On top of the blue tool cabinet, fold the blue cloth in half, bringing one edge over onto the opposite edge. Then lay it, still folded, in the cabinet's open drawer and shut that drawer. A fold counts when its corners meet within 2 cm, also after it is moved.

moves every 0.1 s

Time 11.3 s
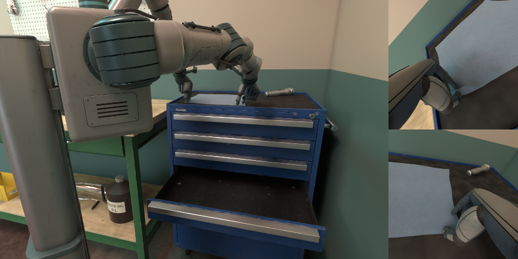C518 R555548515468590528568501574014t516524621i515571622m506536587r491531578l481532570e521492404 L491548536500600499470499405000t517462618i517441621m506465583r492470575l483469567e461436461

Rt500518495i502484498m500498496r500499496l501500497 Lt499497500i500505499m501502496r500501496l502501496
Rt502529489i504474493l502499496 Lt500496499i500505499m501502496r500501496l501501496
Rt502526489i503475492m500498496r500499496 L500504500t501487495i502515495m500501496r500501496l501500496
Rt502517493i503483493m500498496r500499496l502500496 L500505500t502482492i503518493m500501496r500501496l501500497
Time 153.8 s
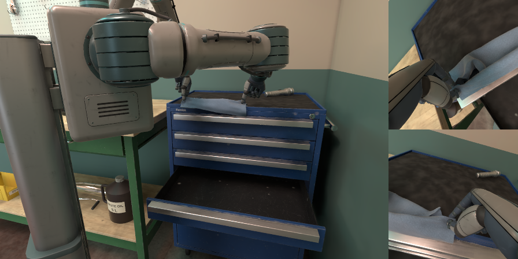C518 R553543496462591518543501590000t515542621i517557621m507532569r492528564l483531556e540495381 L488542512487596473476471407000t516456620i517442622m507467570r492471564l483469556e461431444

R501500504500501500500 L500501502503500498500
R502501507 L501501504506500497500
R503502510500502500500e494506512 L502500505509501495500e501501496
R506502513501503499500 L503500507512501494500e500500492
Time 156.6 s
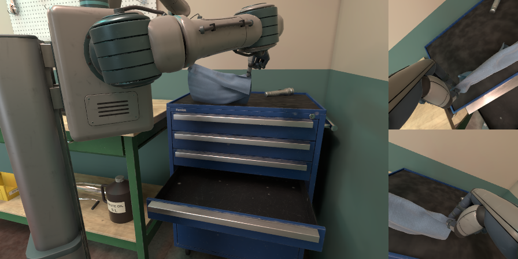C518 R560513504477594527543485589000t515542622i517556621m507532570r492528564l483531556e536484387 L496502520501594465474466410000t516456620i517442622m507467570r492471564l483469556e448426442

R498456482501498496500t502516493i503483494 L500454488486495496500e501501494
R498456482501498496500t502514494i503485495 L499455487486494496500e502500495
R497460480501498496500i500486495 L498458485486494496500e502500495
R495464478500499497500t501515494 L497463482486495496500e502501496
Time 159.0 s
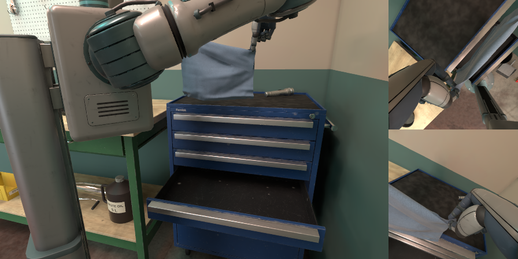C518 R555489476479596517534491594000t511542621i518554620m507533570r492528564l483531556e542469362 L492478494469567432473425439000t516456620i517442622m507467570r492471564l483469556e451427441

hold
hold
hold
hold
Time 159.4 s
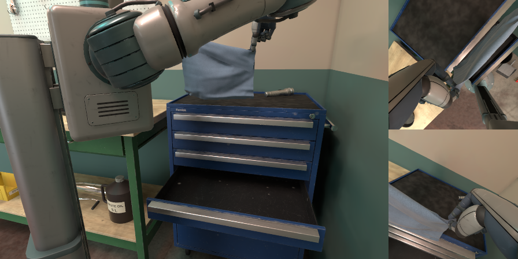C518 R555490476479596517534491594000t511542621i518554620m507533570r492528564l483531556e542469362 L492478494469567432473425439000t516456620i517442622m507467570r492471564l483469556e451427441

hold
hold
hold
hold
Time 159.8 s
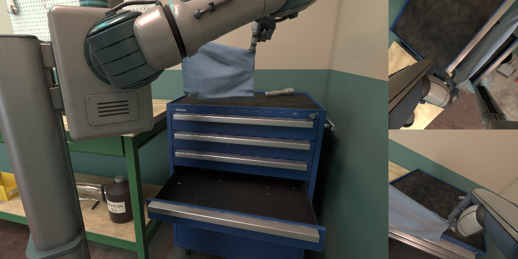C518 R555490476479596517534491594000t511542621i518554620m507533570r492528564l483531556e542469362 L492478494469567432473425439000t516456620i517442622m507467570r492471564l483469556e451427441

hold
hold
hold
hold
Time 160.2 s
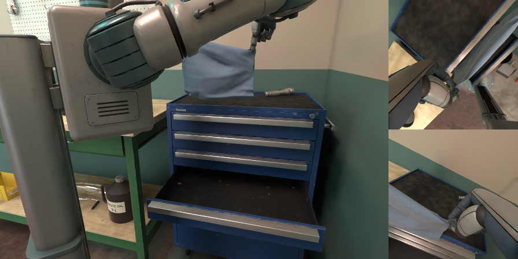C518 R555490476479596517534491594000t511542621i518554620m507533570r492528564l483531556e542469362 L492478494469567432473425439000t516456620i517442622m507467570r492471564l483469556e451427441

hold
hold
hold
hold
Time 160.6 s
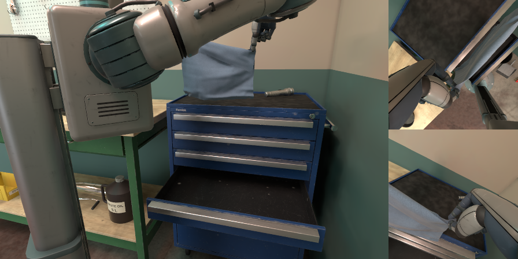C518 R555490476479596517534491594000t511542621i518554620m507533570r492528564l483531556e542469362 L492478494469567432473425439000t516456620i517442622m507467570r492471564l483469556e451427441

hold
hold
R501509504501500500500e503509502 L501510504
R502520508501501500500 L502520508501498500500
R503529514502502500500 L504528513501497500500
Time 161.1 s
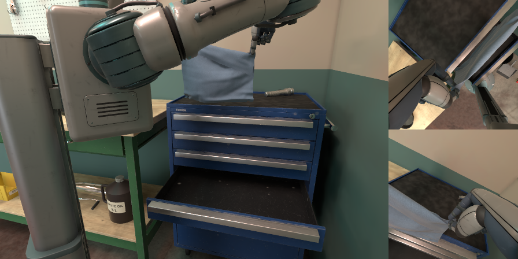C518 R555493477479596518534490593000t511542621i518554620m507533570r492528564l483531556e543472363 L492482495470567432473426439000t516456620i517442622m507467570r492471564l483469556e453427441

R504532517503502499500 L505531517502496500500
R504529521504502498500 L505527521506497498500
R505522524505502498500 L505520524509498496500e512505500
R505514529506503498500t506516494i502486495 L505513528513499494500
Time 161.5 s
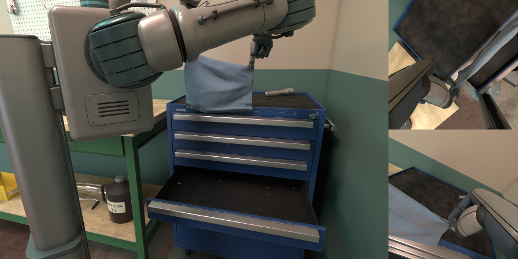C518 R557505486481595524537484592000t511542621i518554620m507533570r492528564l483531556e543476368 L495493505474572436474431432000t516456620i517442622m507467570r492471564l483469556e458430444

R506509532506503497500t506519492i502483493 L506508531516499492500
R507508534506503497500t506516494i502486495e493512527 L507506532517499492500
R507509533507503497500t505519492i501483493 L506507532517499492500
R507510532507503497500t505522490i500481491 L507509531517500493500
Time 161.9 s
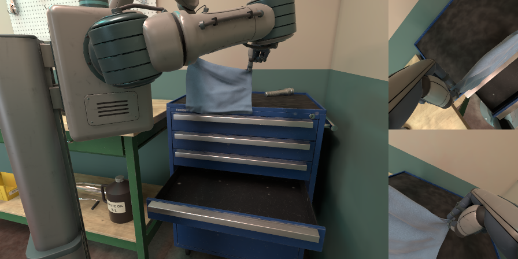C518 R559509501485593533540475588000t513542622i521553620m507533570r492528564l483531556e540481379 L497497519483588455469452418000t516456620i517442622m507467570r492471564l483469556e460431443

R507511530507503497500t506525488i501478489 L507510529516500493500
R507512529508503497500t507528486i503475487 L506511528515499494500
R507513528508503497500t508530484i505472485 L506511527515499494500
R506513526506503497500 L505511524515500495500
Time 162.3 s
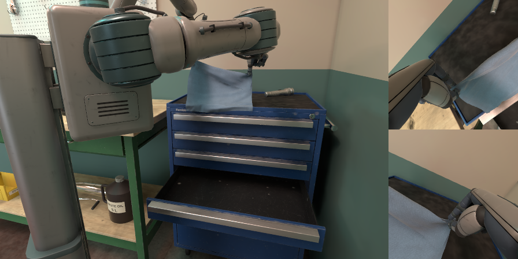C518 R562515514490590543542464583000t511543621i518553620m507533570r492528564l483531556e535486389 L500502532490597476467474409000t516456620i517442622m507467570r492471564l483469556e463432443

R505511522505503497500 L505510520513500495500
R504507516504502498500m500500499 L504507515509500496500
R503504509503501499500 L502504509505500498500
R501502504502501499500t507523490i503479491 L501502503503500499500
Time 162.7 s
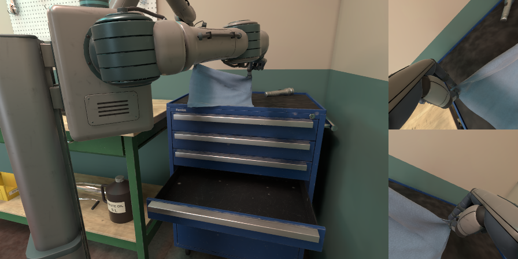C518 R564518522494587549543459580000t511543621i518553620m506533570r492528564l483531556e529491397 L501506540495599489466488407000t516456620i517442622m507467570r492471564l483469556e465433444

Rt506515494i502487495 L500501500
hold
hold
hold
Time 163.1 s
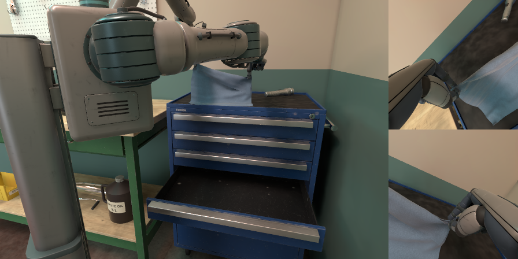C518 R564518522494587549544458579000t511542622i518553620m506533571r492528564l483531556e529491397 L501506540495599491465490407000t516456620i517442622m507467570r492471564l483469556e465433444

hold
hold
hold
hold
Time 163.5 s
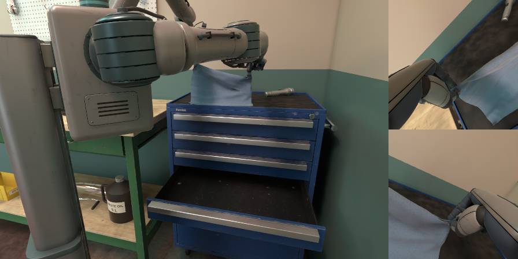C518 R564518522494587549544458579000t511542622i518553620m506533571r492528564l483531556e529491397 L501506540495599491465490407000t516456620i517442622m507467570r492471564l483469556e465433444

hold
hold
hold
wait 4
R500503503500501500500 L502507506502499499500
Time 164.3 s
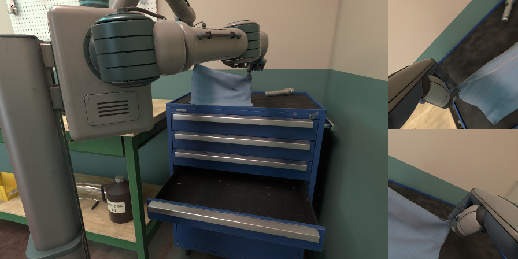C518 R564518522494587549544458579000t511542622i518553620m506533571r492528564l483531556e529491397 L501506540495599491465489407000t516456620i517442622m507467570r492471564l483469556e465433444

R499507505500503500500 L504514513505498498500
R499511507500504501500 L506520518506498497500
R499513508501505501500 L506523521507498497500
R499515507501505500500 L506525522508498497500
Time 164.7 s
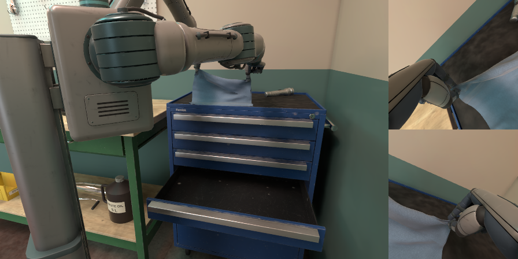C518 R563522524496586550548458577000t511542622i518553620m506533571r492528564l483531556e526492399 L503514547499600499468498405000t516456620i517442622m507467570r492471564l483469556e468436448

R498516505500503500500 L507525521508499497500
R498517502500502500500 L507525520507500497500
R499519501e499510501 L506526520507500498500
R499519501500501499500e500510500 L505525518506500498500
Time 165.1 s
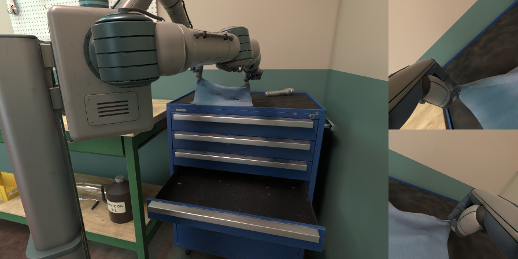C518 R563530526498586551551457575000t511542622i518553620m506533571r492528564l483531556e525494401 L506525557502600509469509405000t516456620i517442622m507467570r492471564l483469556e471440457

R499519501 L506525516505500498500
R498518500501501499500 L506525514504500497500
R498517500501501499500 L504526513
R499514500501501499500 L503520510502500498500
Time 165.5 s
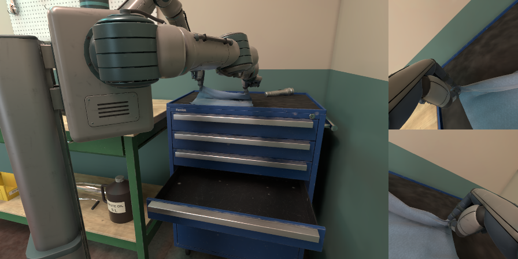C518 R562537526500586552551456573000t511542622i518553620m506533571r492528564l483531556e525497401 L508536564505599515469515406000t516456620i517442622m507467570r492471564l483469556e471445467

R499511500501501499500m501499499l500500501 L502515507
R499505499t505507497i500495498m500500502r499501502l500500502 L502507503t502486493i503520493m500500504r499500502l501500503
R500501499t504492500i498509502m500500508r499501506l500501509 Lt500505500i500501500m500499511r499499506l501501507
Rt504482501i497518503m500502513r499503512l499501512 Lt499519502i498487501m500498510r499500509l499499509
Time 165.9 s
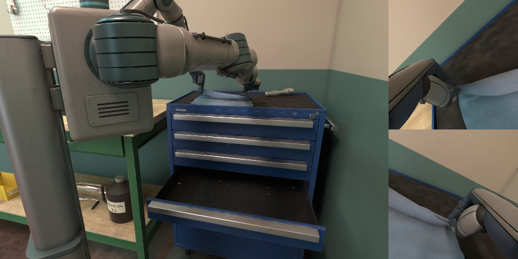C518 R562540526501585552552454573000t511540622i518553620m507533572r492529567l483531559e525497401 L509540566506599516469517406000t516458620i516443621m507467574r492471567l483469559e471447470

Rt504481500i497520502m500502509l499501511 Lt499521502i498484502r499498510l499499511
Rt501486500m500503509r500502506 Lt499518502m500497508
Rt500494499i499505500m500502506r500501503l500501504 Lt500508500i500494500r500499503
Rt500499500r500500501 Lt500502500i500499500r500499501
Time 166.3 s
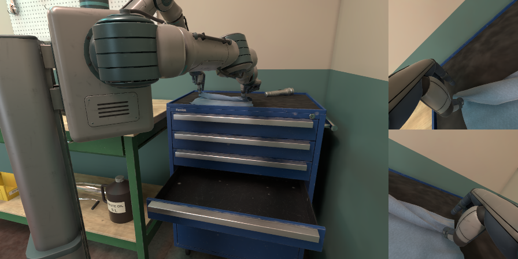C518 R562540526501585552552455573016t515523622i515573623m507536585r491531577l482532569e524497401 L509540566506599516469517406017t515478622i515428623m507464585r491469577l482468569e471447470

L500500500t500499500l500499502
hold
R500498500t500497500i500503500 L500498500t500502500i500497500
R499488498 L500488500
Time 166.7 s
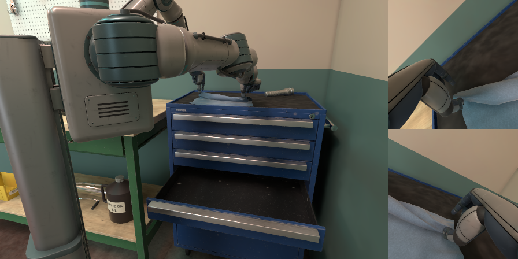C518 R562540526501585552552455573018t515522622i515574623m507536587r491532578l482532570e525497401 L509539566506599516469517406018t515478622i515427623m507464586r491468578l482468570e471447470

R498476494 L499477499
R497468488e515473482 L497468490i500499500
R496469486e514474481 L494468483
R497480490e508483486 L496479487
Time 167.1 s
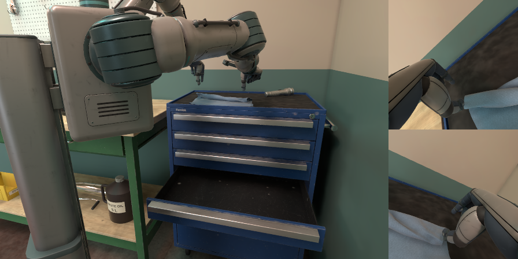C518 R561527521502585553552454572021t515520622i515575623m507536587r491532578l482532570e530487395 L507526561506598516469517406020t515479622i515425623m507464586r491468578l482468570e469441462

R498493497e503495495
hold
L501502503500501500500
hold
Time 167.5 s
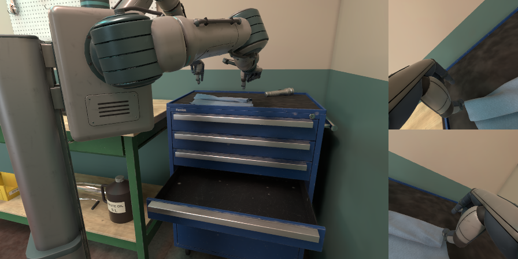C518 R561527522501585552552455573021t515520622i515575623m507536587r491532578l482532570e531486394 L507526561506599516469517407020t515479622i515425623m507464586r491468578l482468570e469440461

hold
hold
L500500500
R501501501
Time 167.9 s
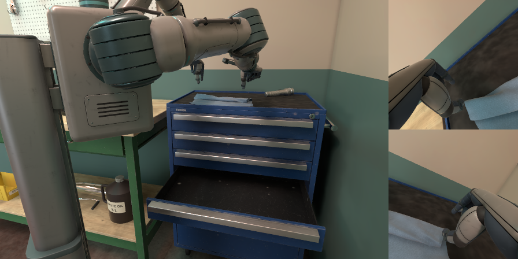C518 R561527521501585552552455573021t515520622i515575623m507536587r491532578l482532570e531486394 L507526561506598516468517407020t515479622i515425623m507464586r491468578l482468570e468440461

hold
R500500500
hold
hold
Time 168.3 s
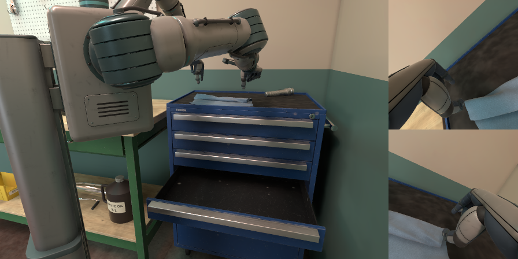C518 R561527521501585552552455573021t515520622i515575623m507536587r491532578l482532570e531486394 L507526561506598516469517407020t515479622i515425623m507464586r491468578l482468570e468440461

hold
R500501498498502502500t501505500i501495500m500500499 L498502494499499501500t500498500i500503500
R500502496497503504500t501510498i501490499m500499497r500499497l501500498 L496503487497499501500
R500502493496505506500t500505499i500495499m500500499r500500499l501500500 L493505477496499502500i500502500
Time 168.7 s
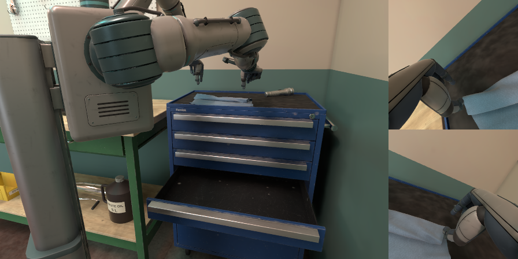C518 R561527520500587550556459572011t515526621i516569623m507536586r491531577l482532569e531485394 L506527557505599514469514406017t515478622i515427623m507464586r491468578l482468570e469439459

R500503491495507508500t500498500i500502500m500500501l500500501 L490507470494499502500
R500503490493508510500r500500501 L488509466493499503500
R500504490492508511500 L487509464493499503500e501496475
R499504490492508511500 L487510463492498503500e501497474
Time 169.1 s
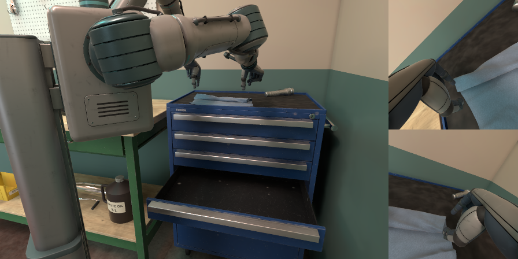C518 R561529516492591541569476568017t515522622i516572623m507536587r491531578l482532570e531484394 L501531541501600504471504405017t515478622i515427623m507464586r491468578l482468570e469437450

R499505490493508510500 L488510463492498503500
R500503491494508508500 L490508469494499503500
R501502493495506506500 L492506477495499502500
R501501496497504504500 L494504485496499501500
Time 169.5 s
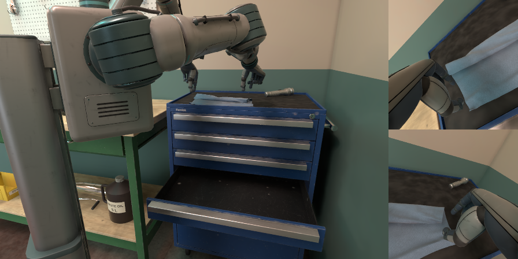C518 R561530512485593534577489562017t515522622i516573623m507536587r491531578l482532570e530483395 L498534528499600495473495404017t515478622i515427623m507464586r491468578l482468570e468436441

R500501498498502503500 L497503492
R500501499
L500500499
hold
hold
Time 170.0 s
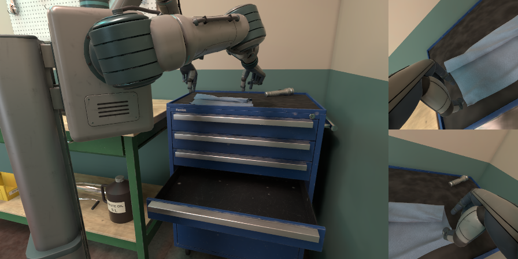C518 R560531511484593533578492562017t515522622i516573623m507536587r491531578l482532570e529483395 L497535527499600494473494404017t515478622i515427623m507464586r491468578l482468570e468435440

R501507501500498502500t500501500 L500504501t500499500i500501500
R502514503500496504500t500507499i500495500m500500499r500500498l501500499 L501510501501500500500
R503521505500494506500t500501500i500501500r500500499l501501500 L502515500502500500500
R504524506499493507500t500508498i500493499m500499498r500499498l501500499 L502518500502500500500
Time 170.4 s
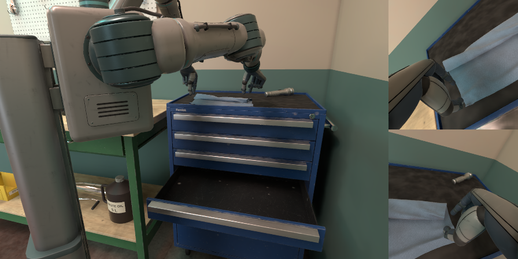C518 R561536512477592532575496566012t515526621i516570623m507536586r491531578l482532570e528489397 L498538527499600496473496404016t515477622i515428623m507464586r491468578l482468570e469436442

R503523504499494506500t500497501i500502500m499500500r500500501l500500501 L501517500502500499500
R501518502500496504500r500500501l500500501 L500514501
R500515500 L499513500501500500500
R500512500i499502500m500500501 L500511499
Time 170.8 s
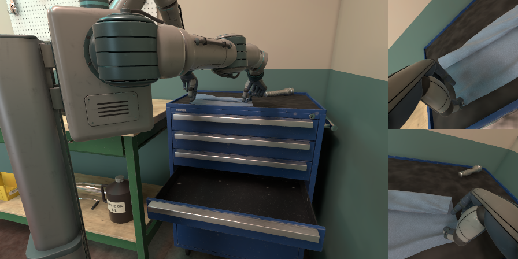C518 R561544513469591529571502570015t515524622i516571623m506536586r491531579l482532570e523497402 L498545527499600498473498404016t515477622i515428623m507464586r491468578l482468570e469437447

R500507500r500500499 L501507499
hold
hold
hold
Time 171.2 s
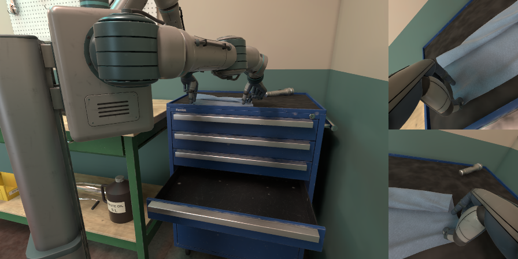C518 R561546513470591529571501570016t515523622i515572623m506536587r491532578l482532570e523498403 L498547527499600498473498404016t515477622i515428623m507464586r491468578l482468570e470437448

hold
hold
R501501500 L500501500
R500503500 L500503500
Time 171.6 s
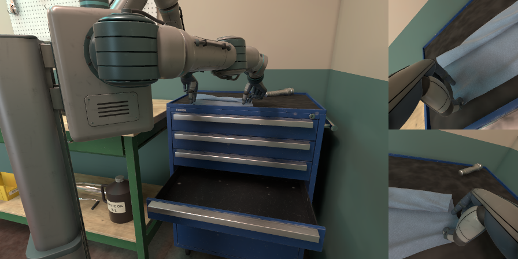C518 R562546513470591529571501570016t515523622i515572623m506536587r491532578l482532570e523498403 L498547527499600498473498404016t515477622i515428623m507464586r491468578l482468570e470437448

R499504500 L499504500
R500504500 L500504500
R501504500 L500504500
R500505501 L500505500
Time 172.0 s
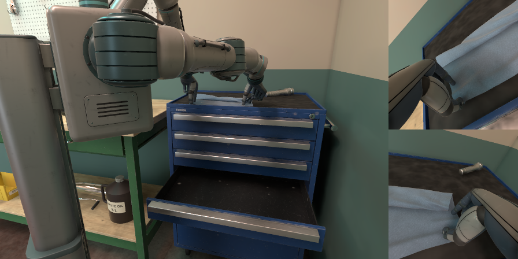C518 R561547513470591529571501570016t516523622i515572623m506536587r491532578l482532570e522499403 L498548527500600499473499404015t515477622i515428623m507464586r491468578l482468570e470437449

R500505501t499500500 L500505500
hold
R501505502
Rt498499500
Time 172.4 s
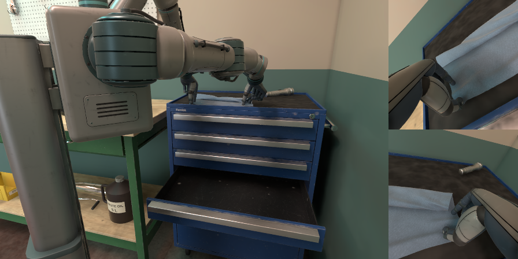C518 R561548513470591529571501570016t516523622i515572623m506536587r491532578l482532570e522499403 L498548527500600499473499404015t515476622i515428623m507464586r491468578l482468570e469437450

Li500500499
hold
Li500501499
Rt497500500 Lt500499500
Lt501489497i502511499m500501498r500501497l501500499
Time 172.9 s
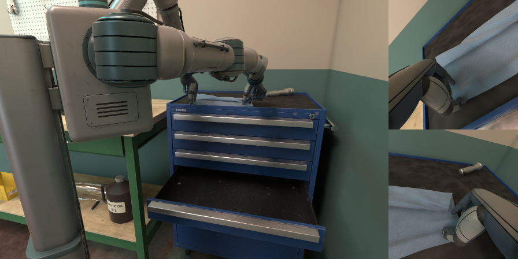C518 R561548513470591529571501570016t516523622i515572623m506536587r491532578l482532570e522499403 L498548527500600499473499404015t515476622i515428622m507464586r491468578l482468570e469437450

Rt498504500i500496500 Lt502478493i503521496m500502496r500501496l501501496
Rt499504500 L500505501t503472490i504528493m500502496
Ri500496500 L500505500i503522493m500502496r500501496l502501496
Rt499505500i500495499 Lt502486494i503515494m500502496r500501496l502500496
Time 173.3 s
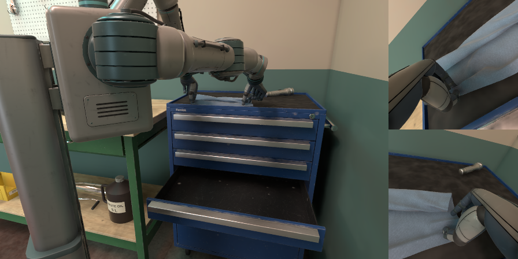C518 R561548513470591529571501570014t516524622i515568623m506536587r491532578l482532570e522499403 L498548527500600499473499404000t516460617i517445620m507466582r491469575l483469566e469438450

Ri501495499 L501504501t502485494i503516494m500501496r500501496l501500496
R500506502499500501500t499500500 L501505501t502484493m500501496r500501496l501501496
R501506502i500500501 Li500517493m500501496r500501496l500501496
R501505502i500502501 Lt500483492i500519492m500501496r500501496l500500496
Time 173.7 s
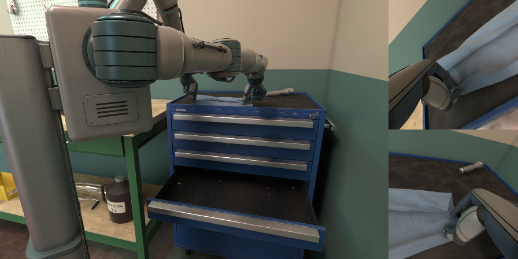C518 R561548513468591528571503570010t516525622i516564622m506536587r491532578l482532570e520500405 L498548527500600499473499404000t518459618i521445621m507467577r491470571l484469560e469437450

R501505502 Lt500482492m500501496r500501496
Ri500499500 L500505500m500501496r500500496
Ri500497499 Li500519492m500500496r500500496l500500499
Ri500496499 Lt503478490i502524489r500500496
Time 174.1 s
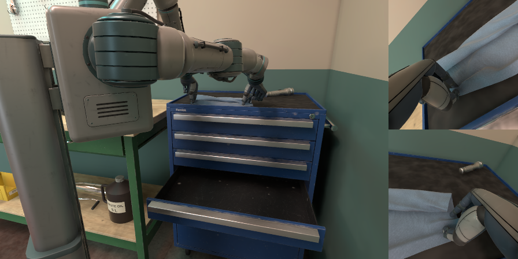C518 R561548513468590529571502570010t517524622i516563622m506536587r491532578l482532570e521500404 L498548527500600499473499404000t516458618i519445621m507468573r492471567l483469557e469437450

R500506502i500498499 L500505501m500499498r500500496
Ri499503500 Lt503476489i503525488m500500498l501500500
Ri499504501 L500506501
R501505502i499505501 Lt504477489i504526488m500500499
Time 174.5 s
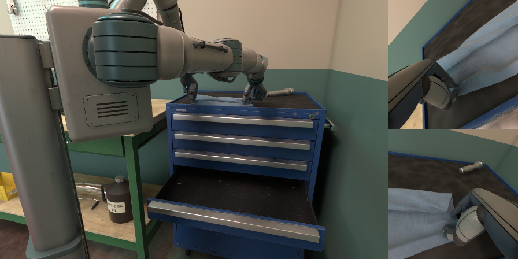C518 R561548513468590529571503570009t517525622i516562622m506536587r491532578l482532570e521500404 L498548527500600499473499404000t515457619i518444621m507468570r492471564l483469556e469437450

R501506502499500500500
Ri500501500 L500505501500500500500
Ri500497499 Lt505477488i505527487
R501506502i500499500 Lt505477488
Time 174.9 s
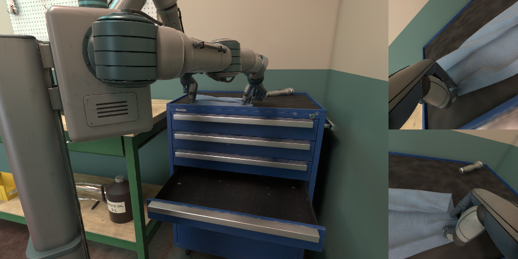C518 R561548513468591528571503570009t517525622i516562622m506536587r491532578l482532570e520500405 L498548527501600500473500404000t514457619i517443621m507468570r492471564l483469556e469437450

Ri500502500 L501506501
hold
R500505502i500502500
Ri499504501
